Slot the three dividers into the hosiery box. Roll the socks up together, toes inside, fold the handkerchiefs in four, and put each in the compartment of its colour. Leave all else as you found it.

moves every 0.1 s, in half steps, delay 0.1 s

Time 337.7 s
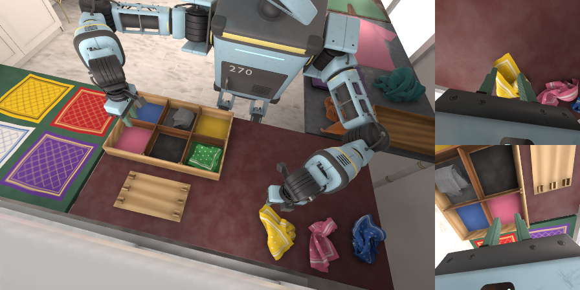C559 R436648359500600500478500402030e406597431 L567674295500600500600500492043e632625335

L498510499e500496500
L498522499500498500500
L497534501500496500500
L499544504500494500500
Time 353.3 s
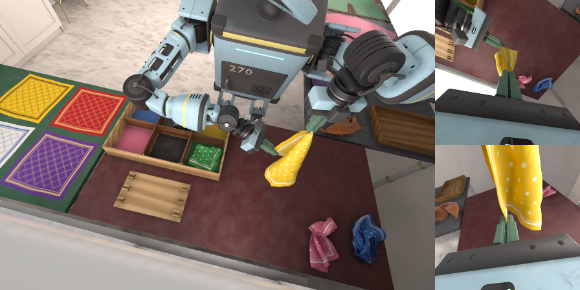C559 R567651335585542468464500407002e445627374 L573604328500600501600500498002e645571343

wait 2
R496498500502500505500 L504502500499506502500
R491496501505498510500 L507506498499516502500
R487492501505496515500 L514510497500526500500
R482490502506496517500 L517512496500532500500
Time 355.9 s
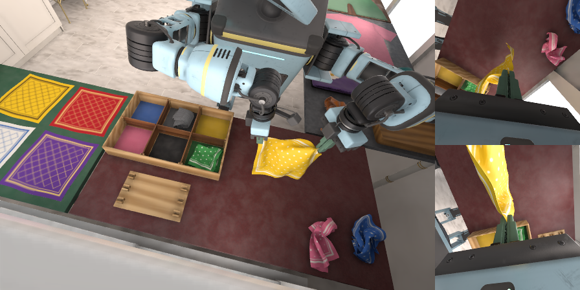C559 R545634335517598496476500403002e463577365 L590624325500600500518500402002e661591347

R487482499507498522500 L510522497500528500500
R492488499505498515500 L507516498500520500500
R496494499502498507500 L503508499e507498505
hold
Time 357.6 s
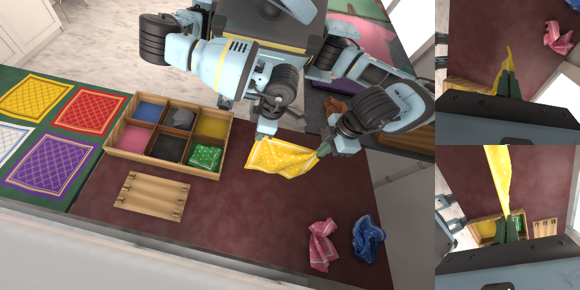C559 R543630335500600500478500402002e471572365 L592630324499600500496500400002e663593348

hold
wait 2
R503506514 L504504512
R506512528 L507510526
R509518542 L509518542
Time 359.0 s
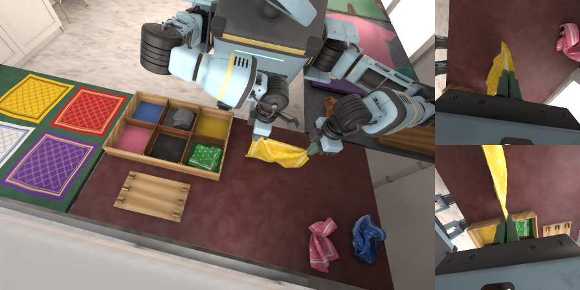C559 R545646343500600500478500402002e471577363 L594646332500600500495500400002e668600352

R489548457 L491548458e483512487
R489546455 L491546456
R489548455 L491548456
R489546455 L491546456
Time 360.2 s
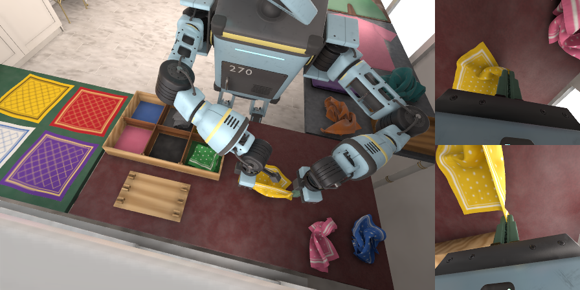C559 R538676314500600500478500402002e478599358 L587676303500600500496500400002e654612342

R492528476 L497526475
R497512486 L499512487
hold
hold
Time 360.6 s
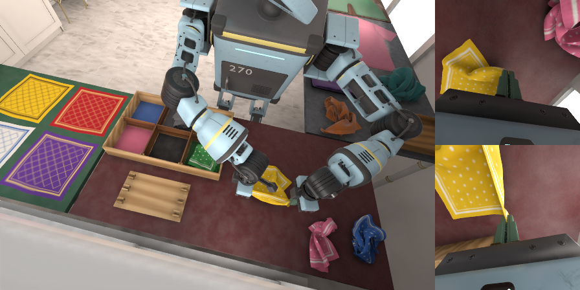C559 R537681309500600500478500402002e481604358 L586681298500600500495500400002e650614340

hold
R502488507 L502488507500494500500
R503474514 L501474513500486500500
R507460522 L502460522500480500500
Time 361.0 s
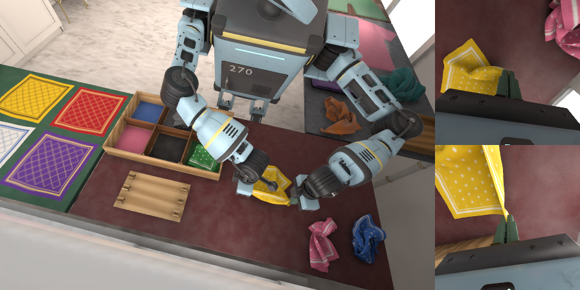C559 R537679310500600500478500402002e480604358 L586679299500600500498500400002e651614340

R508450529 L504450529500476500500
R509444531e483458504 L505446532500472500500
R509444531500498500500e488456504 L504446534502472501500
R509446533 L505448536503472499500
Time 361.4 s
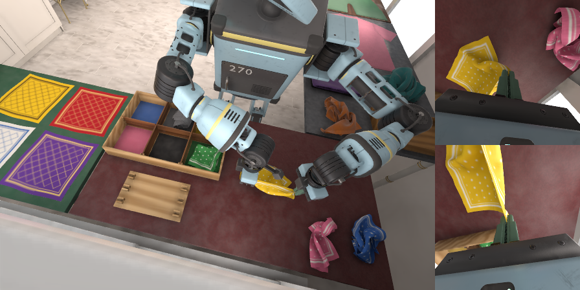C559 R539669317500600500478500402002e477596358 L587669306500600499517499401002e655610342

R510446536 L508448535501472498500e518472509
R509448538 L505448536500472500500
R509450538 L506448539502470501500
R510450536 L507448537502470501500
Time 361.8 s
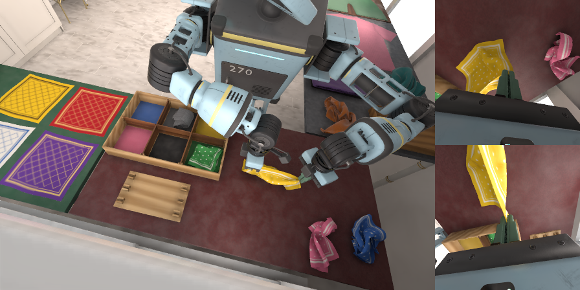C559 R541657324500600499478499402002e474588360 L589657314500600499538499407002e659605344

R510448534e494462510 L506448534500472500500
R507446531 L504446529500470500500
R505442526 L503444525502468501500
R503442520 L503442520502466501500
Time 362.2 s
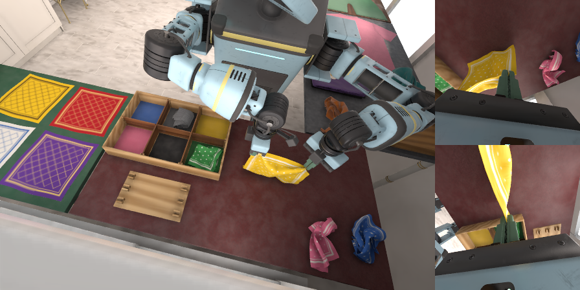C559 R543644332500600500478499402002e472579362 L590644322500600500560500420002e662599347

R502442516 L502442516500468500500
R504452512 L500452511500474500500
R503466508e500478506 L499466508500480500500
R501482503e500486504 L501482503
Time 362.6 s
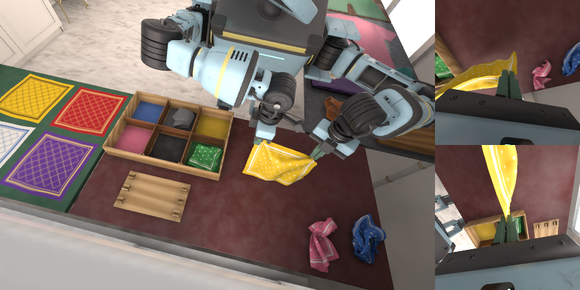C559 R543634335500600500478500402002e472575364 L591634324500600499574499433002e662596347

R500494500e499496502
hold
R500500500 L500500500500498500500
hold
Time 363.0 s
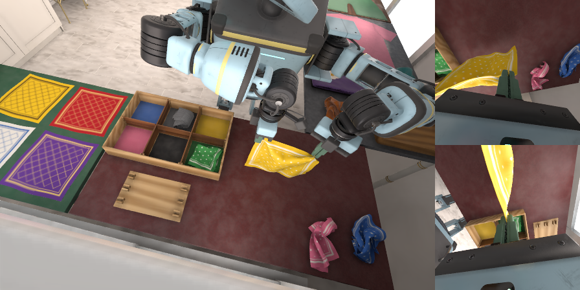C559 R543633335500600500478500402002e472573364 L591633325500600500576499435002e662595347

hold
hold
hold
hold
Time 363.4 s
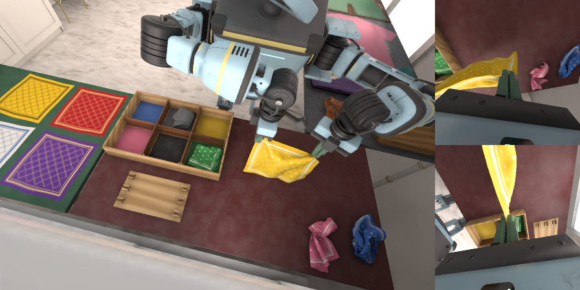C559 R543633335500600500478500402002e472573364 L591633325500600499576499436002e662595347

hold
hold
hold
hold
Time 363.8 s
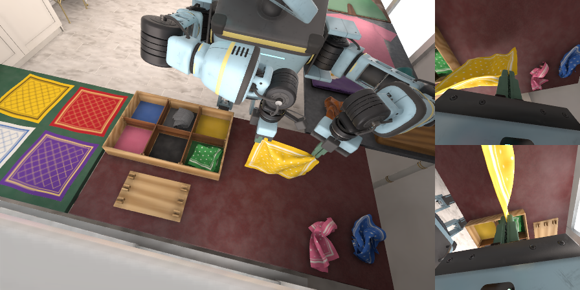C559 R543633335500600500478500402002e472573364 L591633325500600499576499435002e662595347

hold
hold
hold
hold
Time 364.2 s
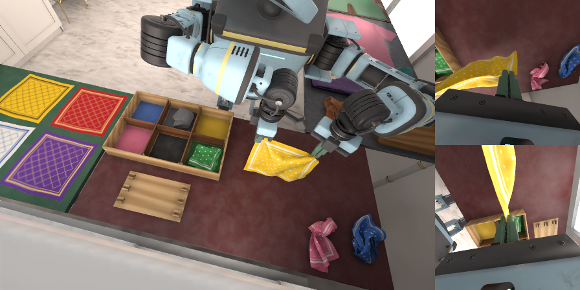C559 R543633335500600500478500402002e472573364 L591633325500600499576499435002e662595347

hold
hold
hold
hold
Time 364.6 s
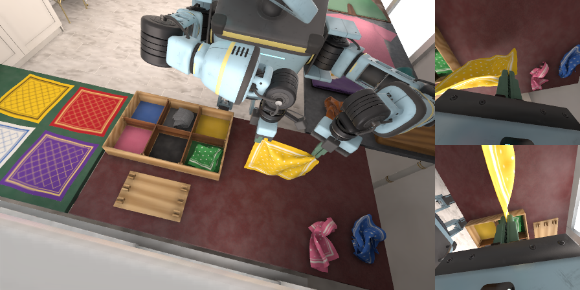C559 R543633335500600500478500402002e472573364 L591633325500600499576499435002e662595347

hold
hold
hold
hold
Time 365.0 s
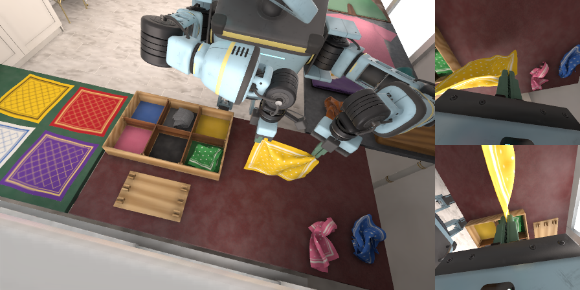C559 R543633335500600500478500402002e472573364 L591633325500600499576499435002e662595347

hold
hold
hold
R504502512 L504500512502500501500
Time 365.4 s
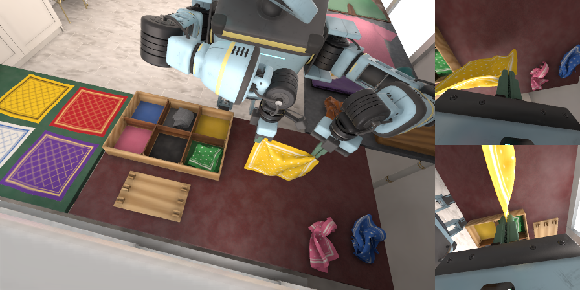C559 R543633335500600500478500402002e472573364 L591633325500600499576499435002e662595347

R506504528 L507500526504500500500
R511506545 L511502543509500499500
R513508554e496490505 L513504554511502498500e507502509
R513516550501500498500e499492502 L514512553511502498500e517502513
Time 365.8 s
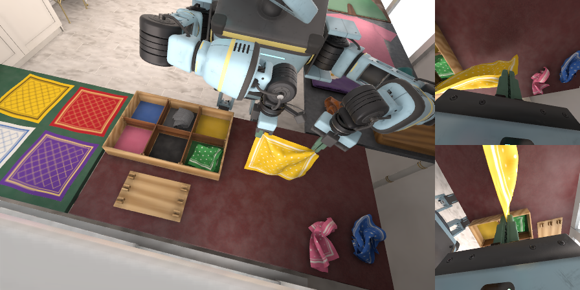C559 R545634342500600499478499402002e471573365 L593633332501600504576502435002e664595349

R509526538 L513520539513500499500e515502512
R503538508 L505534510514500497500
R497544480 L496546481512500496500
R492552465 L493554467512500496500
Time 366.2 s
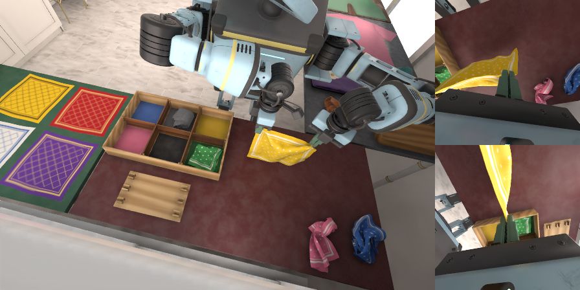C559 R546640348500600500478500402002e471573365 L594639337503599513576506435002e666596350

R490550460 L493550463511500498500
R491548458 L493548463511500500500
R492546459 L493546463509500499500
R492544459 L494546461510500497500
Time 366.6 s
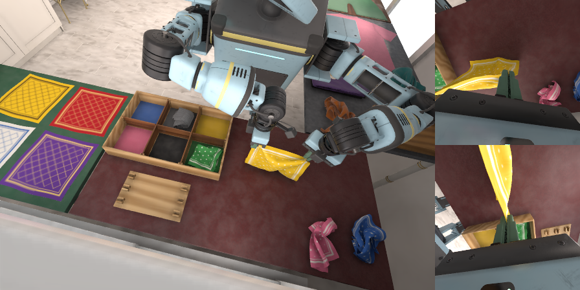C559 R544651339500600500478500402002e471581362 L593650329504597522576511436002e662602346

R491544458e509522493 L493546463510500497500
R491544458e509524493 L493546463508500497500
R491546458 L493546463508500497500
R491546458 L493546463510500497500
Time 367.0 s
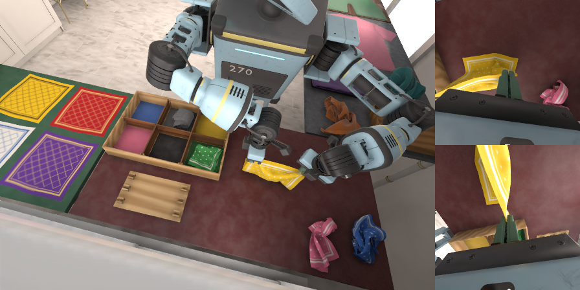C559 R543661330501600500478500402002e473587360 L591660321507595530576514437002e656607342

R491544458 L493546463509500499500
R492544460 L493546463507500498500e463514484
R492546460 L491546462507500498500
R491546458 L491546462507500498500
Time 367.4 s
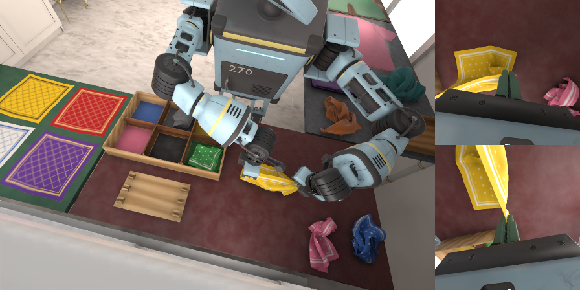C559 R541671321501600500478500402002e476595359 L589669313508593536576518438002e648611338

R490546460 L492548465507500498500
R493534467 L494536470505500498500
R496524477 L495524479
R498514489 L497512490
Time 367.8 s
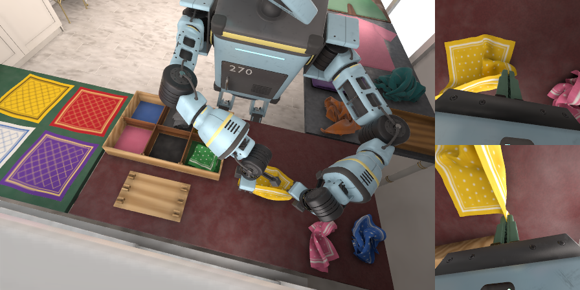C559 R539679313501600500478500402002e479602358 L588678305509591541577520439002e639615335

R499504497 L499504497500500500500
hold
hold
hold
R500500496 L500500494497500501500
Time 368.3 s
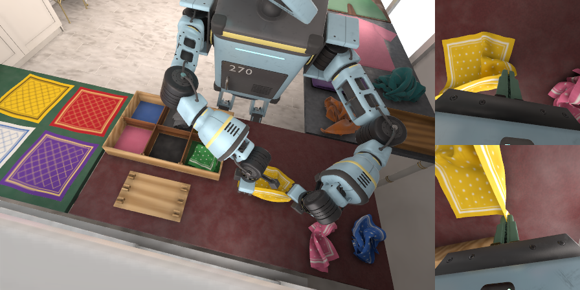C559 R539680312501600500479500402002e480604358 L587679304509591541577520439002e637616335

R498500489499500502500 L499500485495502502500
R498500482 L499500476492504503500
R496500477497500501500 L496500471488506504500
R494500476e511498498 L495502468487506506500
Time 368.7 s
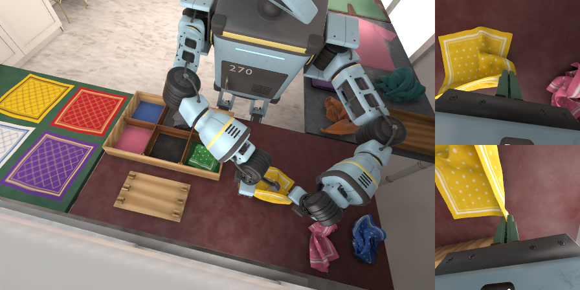C559 R539680309500600499478499402002e482604358 L587679301508593537575518436002e636616334

R494500476497500501500 L495502468487506506500
R497500475496500500500 L497502469488506504500
R497500475496500500500 L497500469485506505500
R494500476497500501500 L496502471485506505500
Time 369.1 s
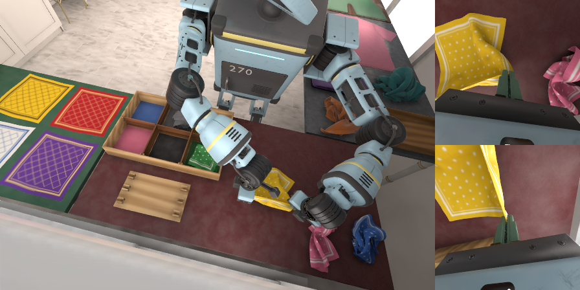C559 R538680303499600497478497402002e484605357 L586680294506596527571515431002e635616334

R496500477497500501500 L496502471488506504500e496492499
R497500480 L497502475490506503500
R497500486 L498500482492504503500
L499500491
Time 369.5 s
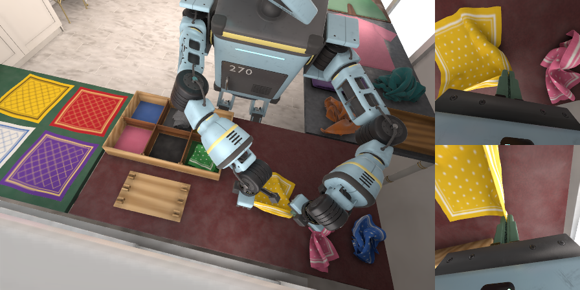C559 R537680299499600495478495403002e488606357 L585680288504598518568511427002e635615334

R501500498
L500500500
hold
R499500502
R501498509497500501500 L502498505498502499500
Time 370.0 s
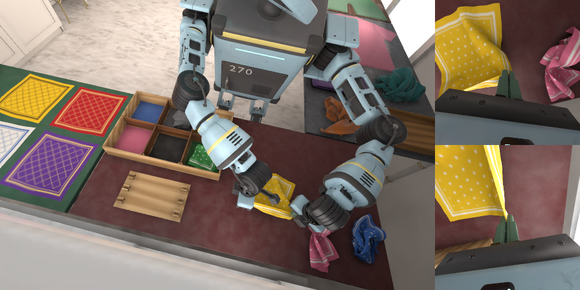C559 R537680298499600495478495403002e488606357 L585680287503598517568510427002e635615334

R504498517 L503496510497504501500
R507496526497500501500 L503494514495504502500
R509494531496500500500 L505492519495506502500
R510494536496500500500 L507490522495506502500
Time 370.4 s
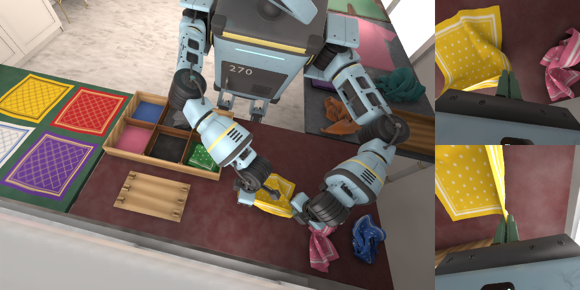C559 R538680302498600494478493403002e485605357 L586679289503599515566509426002e638614335

R511494538497500501500e485476501 L507490522495506502500
R512494537497500501500 L507494522495506502500
R512498537496500500500 L507496522493506502500
R510502536494500500500 L507502526493508502500
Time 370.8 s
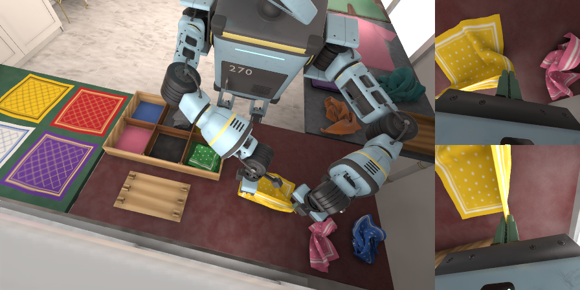C559 R540679310497600491478490403002e481600358 L587678294502599511562507422002e645613337

R510506536493500502500 L507506533493508502500
R510510536492500503500 L509510533493508502500
R510512534490500503500 L509512531495508502500e530496516
R509514533490500503500 L509516531495508502500
